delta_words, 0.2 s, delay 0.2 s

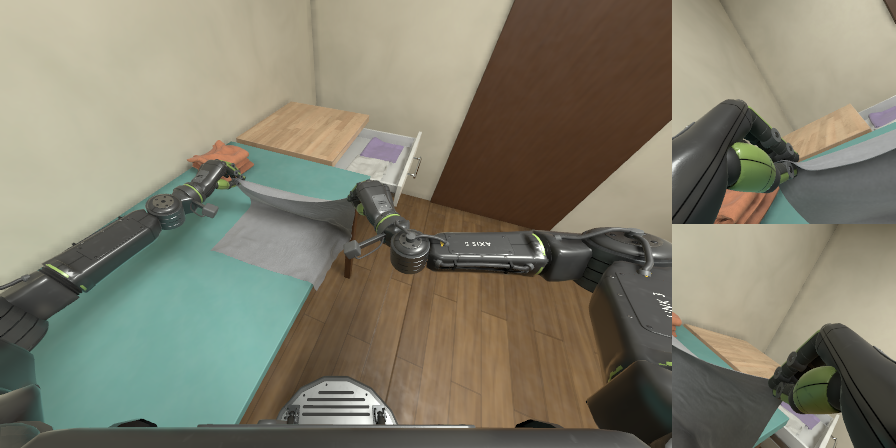R 44 387 434, -32 66 69, -14 -75 65, 0, tips 13 44 124, 22 48 125, 4 48 125, -12 47 122, -28 49 109. L -291 413 556, 34 67 67, -15 74 -66, 0, tips 14 -40 125, 22 -50 126, 5 -51 126, -13 -47 121, -27 -49 110. Base. Head 0 48. Camera 1365, 0 74 67, 100 0 0

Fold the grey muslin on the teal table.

R left 12 down 11 near 25 tipaway 0t504517493i498489496m501494497r500501500l500501500 L left 10 down 10 near 22t504479492i498512495m500505497r500500500l500500500 B500500500
